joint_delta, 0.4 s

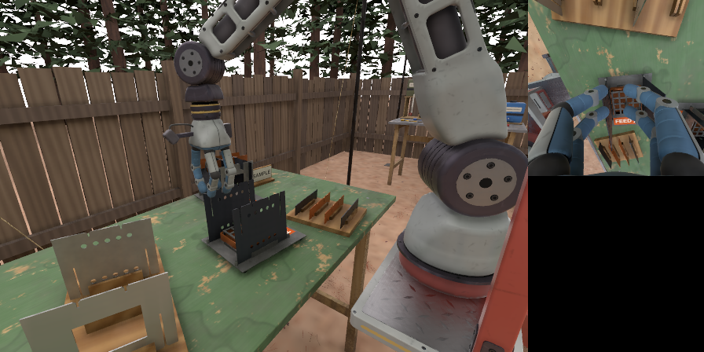R joints -26 18 111 1 53 38, 715 213 206, -4 -1 -100, 98 -21 -3, 21, tips 18 -19 146, 18 19 147, -18 19 146, -18 -19 147. Torso joints 391. Camera 274 558 414, 62 -72 -32, -76 -65 -2

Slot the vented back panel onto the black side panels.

R431596342494545613500t500500500i500499500m500500500r500500500
